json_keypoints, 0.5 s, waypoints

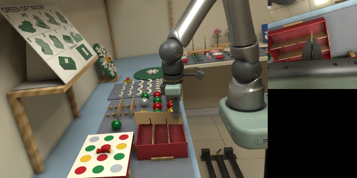R 352 232 162, 0 0 -100, 18 98 0, 2. Base. Camera 384 972 551, 13 -93 -35, -99 -8 -14
{"arm": {"points": [351.6, 232.0, 282.4, 349.8, 221.1, 162.4, 353.7, 242.8, 162.4]}, "base": [0.0, 0.0, 0.000]}

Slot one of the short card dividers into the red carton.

{"arm": {"points": [350.9, 234.2, 243.2, 349.0, 224.0, 123.2, 353.2, 243.6, 123.2]}}
